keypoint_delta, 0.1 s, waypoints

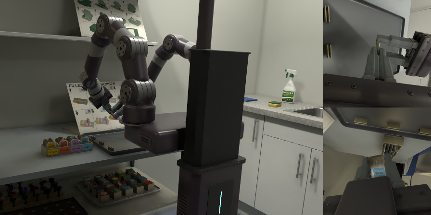R -221 328 1534, -67 67 -32, 64 32 -70, 30. L -242 301 1503, 32 70 64, 69 -63 35, 3. Base. Camera 475, 1 18 98, 100 -5 0

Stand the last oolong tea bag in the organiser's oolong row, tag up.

R500499499502502497496499503 L501500501498503498504497502 B500500500
